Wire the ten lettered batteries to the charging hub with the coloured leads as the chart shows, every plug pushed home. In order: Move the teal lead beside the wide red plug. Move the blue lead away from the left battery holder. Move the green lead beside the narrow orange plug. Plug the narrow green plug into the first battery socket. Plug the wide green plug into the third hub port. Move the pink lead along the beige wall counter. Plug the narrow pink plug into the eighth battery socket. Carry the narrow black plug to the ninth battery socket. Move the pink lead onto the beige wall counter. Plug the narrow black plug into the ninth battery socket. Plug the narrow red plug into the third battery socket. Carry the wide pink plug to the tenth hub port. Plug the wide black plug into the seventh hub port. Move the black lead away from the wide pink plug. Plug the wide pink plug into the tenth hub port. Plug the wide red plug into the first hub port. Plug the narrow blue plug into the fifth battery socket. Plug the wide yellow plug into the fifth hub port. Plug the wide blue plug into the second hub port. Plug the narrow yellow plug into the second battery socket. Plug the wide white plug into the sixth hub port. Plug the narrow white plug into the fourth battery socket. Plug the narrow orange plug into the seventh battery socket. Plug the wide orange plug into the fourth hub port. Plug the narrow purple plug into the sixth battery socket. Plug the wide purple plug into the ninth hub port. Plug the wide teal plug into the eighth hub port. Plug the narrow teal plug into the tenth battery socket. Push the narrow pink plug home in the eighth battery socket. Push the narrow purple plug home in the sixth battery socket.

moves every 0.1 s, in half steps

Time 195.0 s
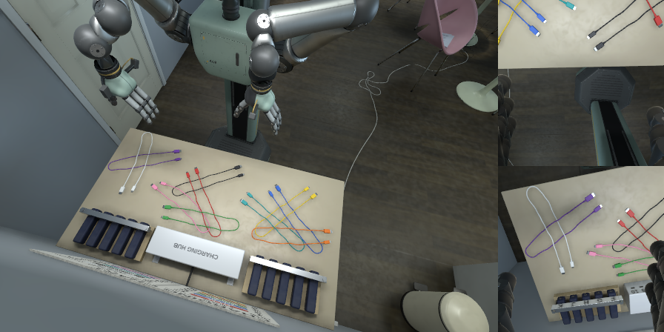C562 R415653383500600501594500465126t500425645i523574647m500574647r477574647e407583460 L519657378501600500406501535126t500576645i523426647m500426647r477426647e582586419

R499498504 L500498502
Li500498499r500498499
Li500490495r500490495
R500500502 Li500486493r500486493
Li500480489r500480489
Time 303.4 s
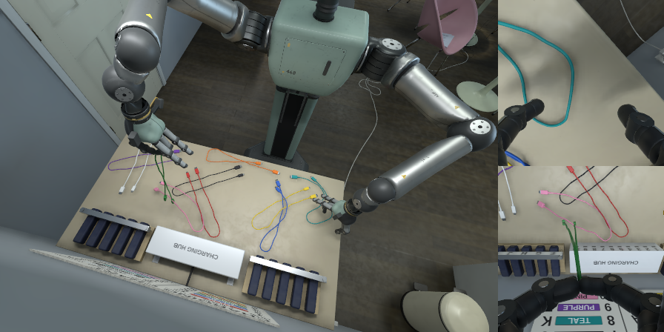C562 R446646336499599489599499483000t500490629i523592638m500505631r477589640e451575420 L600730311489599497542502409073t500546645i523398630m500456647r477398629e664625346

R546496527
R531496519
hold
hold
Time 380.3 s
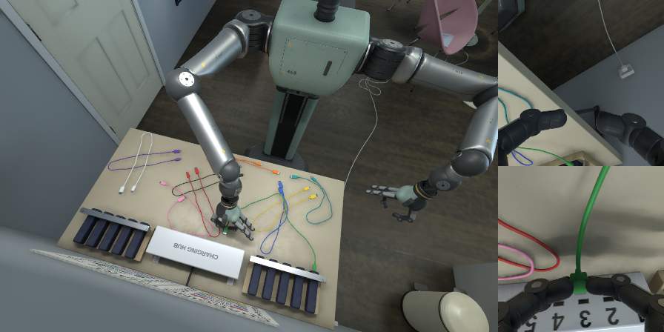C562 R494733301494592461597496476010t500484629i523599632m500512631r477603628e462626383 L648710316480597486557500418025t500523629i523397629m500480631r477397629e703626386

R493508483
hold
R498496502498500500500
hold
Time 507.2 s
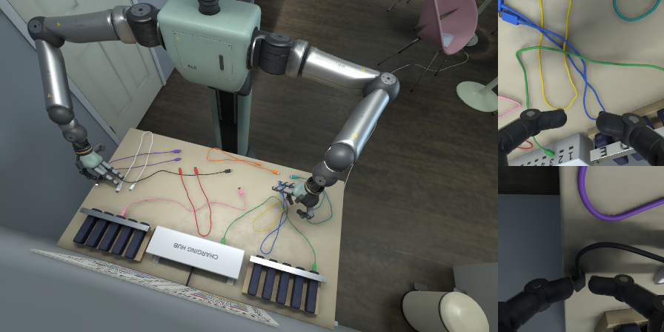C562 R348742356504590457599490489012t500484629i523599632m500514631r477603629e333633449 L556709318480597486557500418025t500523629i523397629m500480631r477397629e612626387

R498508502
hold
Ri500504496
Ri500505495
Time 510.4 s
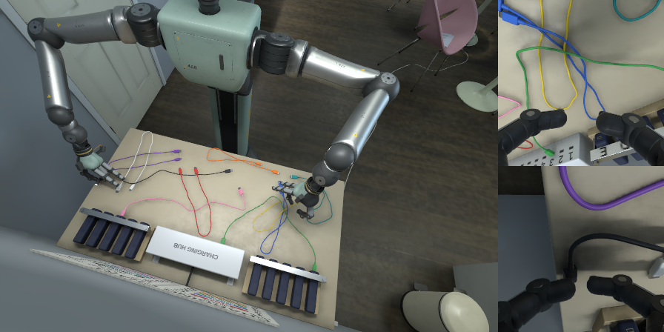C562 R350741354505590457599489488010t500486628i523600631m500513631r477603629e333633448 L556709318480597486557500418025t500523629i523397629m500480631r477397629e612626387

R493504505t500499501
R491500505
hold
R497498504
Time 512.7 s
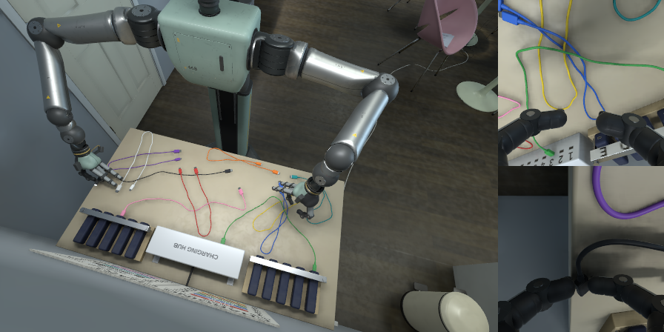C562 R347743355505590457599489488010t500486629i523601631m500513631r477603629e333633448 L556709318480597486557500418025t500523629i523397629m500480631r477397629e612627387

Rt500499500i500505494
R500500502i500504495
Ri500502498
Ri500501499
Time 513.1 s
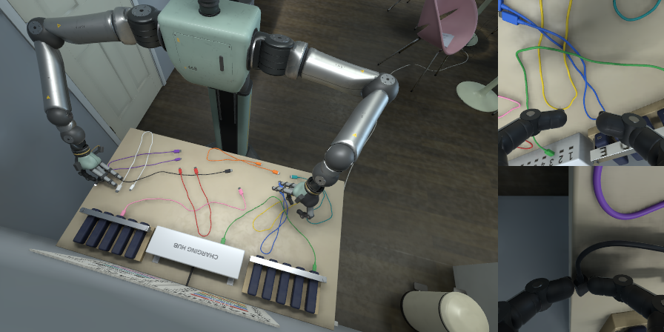C562 R347743355505590457599489488011t500485629i523602630m500513630r477603629e333633448 L556709318480597486557500418025t500523629i523397629m500480631r477397629e612627387

Rm500499500
Rt500501500
R500498500499496504500i500502498
R499496496501488508500i500504496
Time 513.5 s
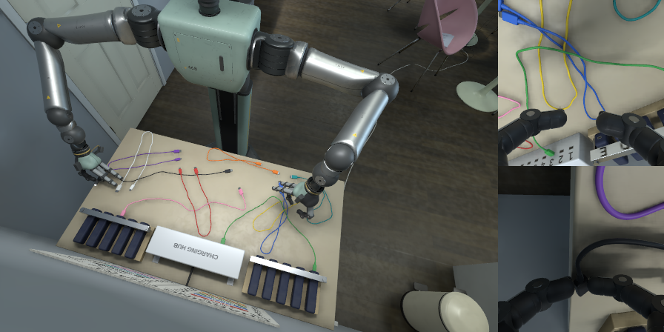C562 R347743355504590457599491490010t500485629i523601631m500513631r477603629e333633447 L556709318480597486557500418025t500523629i523397629m500480631r477397629e612627387

R499496496500488510500
Ri500504495m500499500
hold
Ri500504495
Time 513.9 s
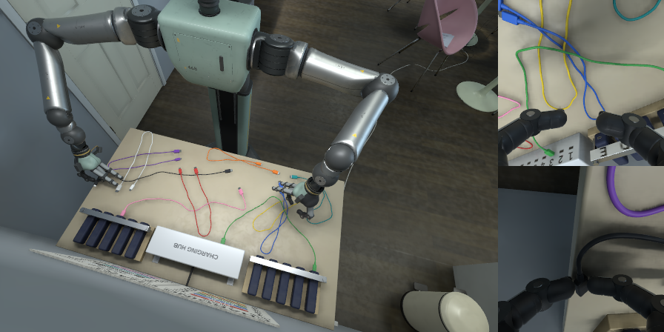C562 R346743354503590457600494495010t500485629i523602630m500513631r477603629e333633446 L556709318480597486557500418025t500523629i523397629m500480631r477397629e612627387

hold
Ri500505494
Rt500500499i500505494
hold
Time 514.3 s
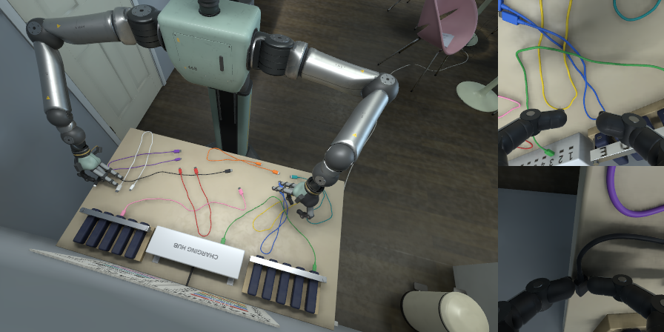C562 R346743354503590457600494494010t500485629i523603629m500513631r477603629e333633446 L556709318480597486557500418025t500523629i523397629m500480631r477397629e612627387

Ri500503497m500499499
Ri500502499
Ri500501499
Ri500499501
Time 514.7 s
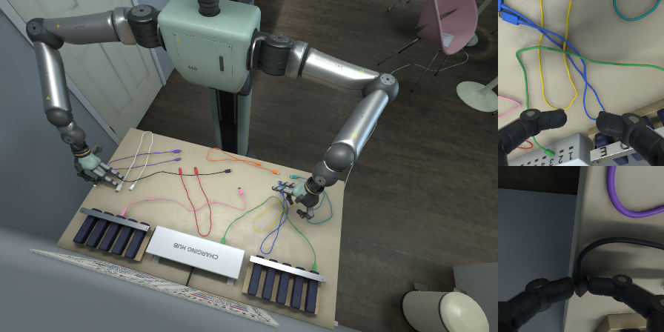C562 R346743355503590457600494494010t500485629i523604628m500513630r477603629e333633446 L556709318480597486557500418025t500523629i523397629m500480631r477397629e612627387

hold
hold
hold
hold
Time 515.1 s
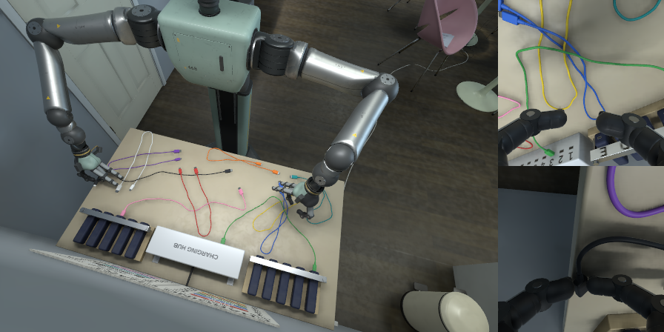C562 R346743355503590457600494494010t500485629i523603629m500513630r477603629e333633446 L556709318480597486557500418025t500523629i523397629m500480631r477397629e612627387

R502500502500498498500t500501501
R500502502500496498500
R500504500500496498500
R500504502499496496500
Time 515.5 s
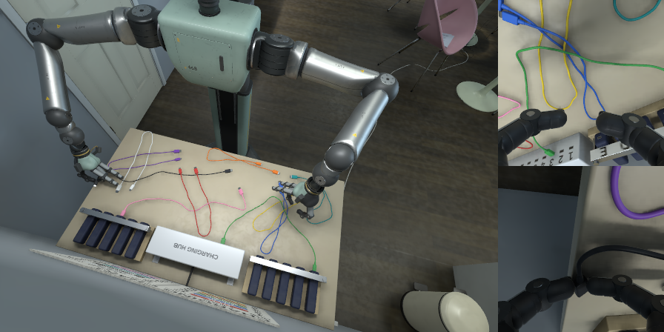C562 R346743354506590458600492497010t500485629i523603629m500512630r477603629e333633446 L556709318480597486557500418025t500523629i523397629m500480631r477397629e612627387

Rm500500501
Rt500501500
hold
Rm500500501
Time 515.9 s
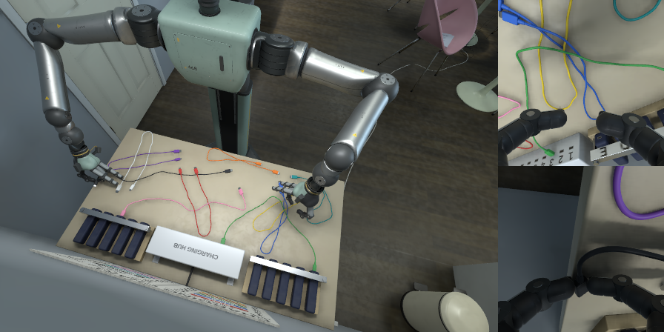C562 R346743355507590457600491498010t500485629i523603629m500513630r477603629e333633447 L556709318480597486557500418025t500523629i523397629m500480631r477397629e612627387

hold
R498502502
R496502501t500501499
R494502501m500500501
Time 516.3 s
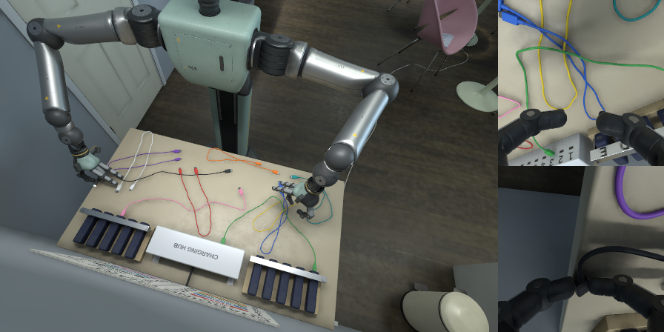C562 R346743354507590457600491498010t500486629i523603629m500513630r477603629e333633447 L557709318480597486557500418025t500523629i523397629m500480631r477397629e612627387

R493502503
R493502503
Rt500499500m500499501
R496502501
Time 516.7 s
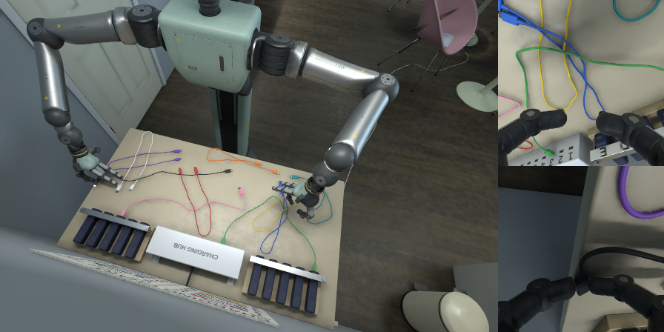C562 R346743355507590457600491498010t500486629i523603629m500514630r477603629e333633447 L557709318480597486557500418025t500523629i523397629m500480631r477397629e612627387

hold
hold
Rm500499501
hold
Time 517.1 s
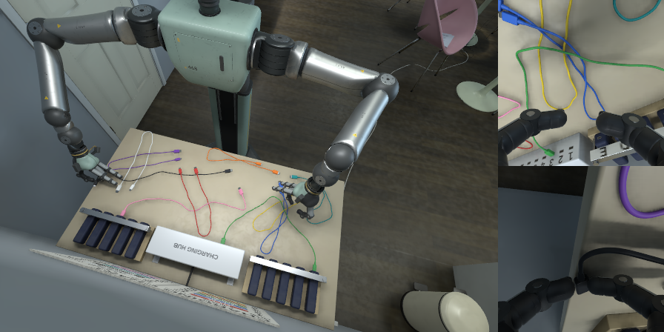C562 R345743354507590457600491498010t500485629i523603629m500513630r477603629e333633447 L557709318480597486557500418025t500523629i523397629m500480631r477397629e612627387

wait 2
Rm500500502
hold
R496502501
R494502501
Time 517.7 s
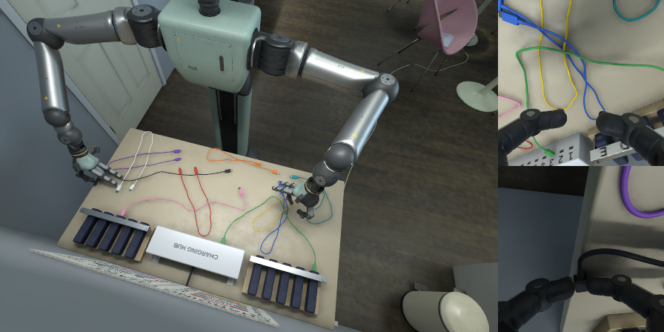C562 R345743354507590457600491498009t500485629i523603629m500512630r477603629e333633447 L557709318480597486557500418025t500523629i523397629m500480631r477397629e612627387

hold
R496502501
R496502501
hold
Rt500501500
Rt500504500m500499500
Rt500505500
hold
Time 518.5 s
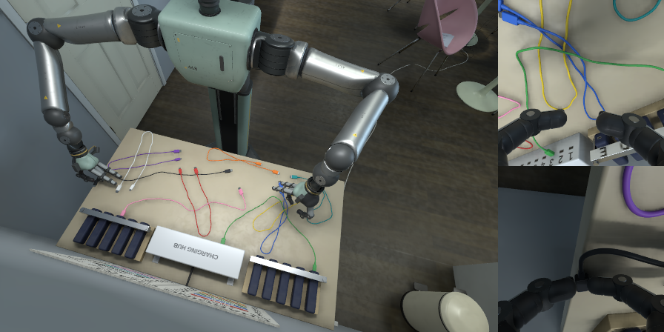C562 R345743354507590457600491498008t500487629i523603629m500513631r477603629e333633447 L557709318480597486557500418025t500523629i523397629m500480631r477397629e612627387

Rt500500499m500497499
Rt500502498i500498501m500494497r500499501
Ri500497502r500498502
Rt500502499r500497502
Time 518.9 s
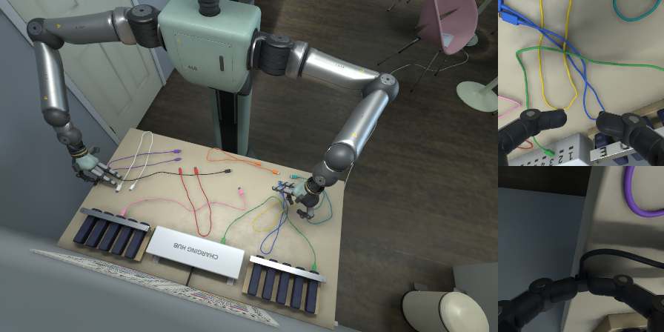C562 R345743354507590457600491498008t500488628i523601631m500513630r477602630e333633447 L556709318480597486557500418025t500523629i523397629m500480631r477397629e612627387

Ri500496503m500494498
Rm500493497r500498501
Rt500503498m500492497r500496503
Rt500504498i500497502m500491496
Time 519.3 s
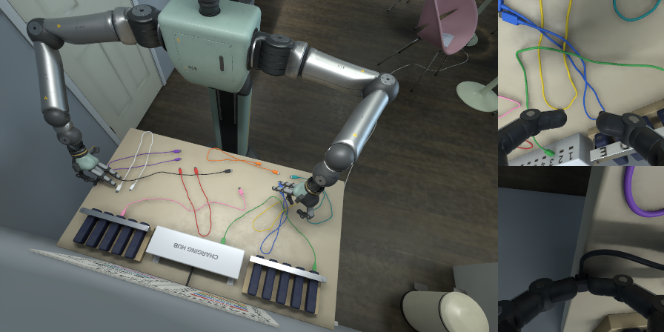C562 R345743354507590457600491498008t500488628i523598633m500513630r477598632e333633447 L557709318480597486557500418025t500523629i523397629m500480631r477397629e612627387

hold
Rt500505497i500497502m500490495r500496503
hold
Rm500488494r500497502
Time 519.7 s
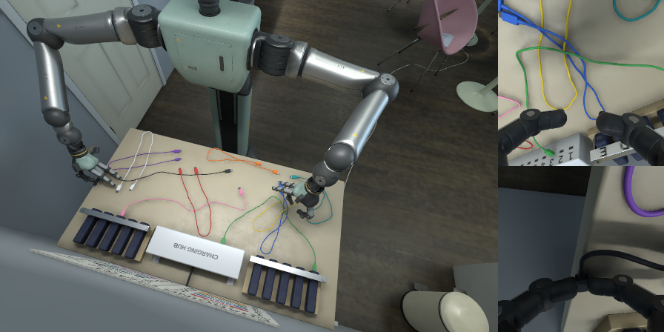C562 R345743354507590457600491498007t500488628i523596634m500513630r477593636e333633447 L557709318480597486557500418025t500523629i523397629m500480631r477397629e612627387

hold
Rt500507496i500498502m500487493r500498502
hold
R498500502i500497503m500485492r500497502
Rt500508495i500495504r500498501
R498498502i500494504m500484491
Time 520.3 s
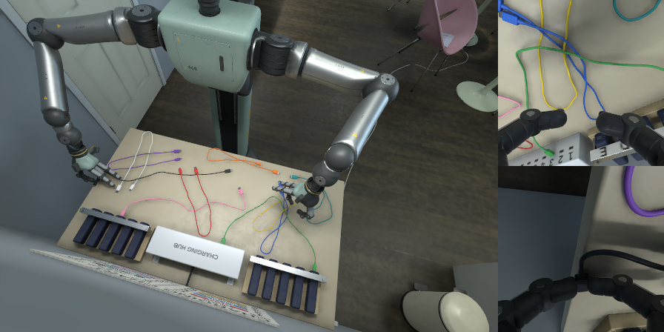C562 R345743354507590457600491498007t500488628i523596634m500513630r477590639e333633447 L556709318480597486557500418025t500523629i523397629m500480631r477397629e612627387

R498496502t500509494i500494504m500483490r500498501
R498496502500500502500t500510494i500493504m500482490
R498496502t500511493i500493504m500482489r500497502
R500496502m500481488
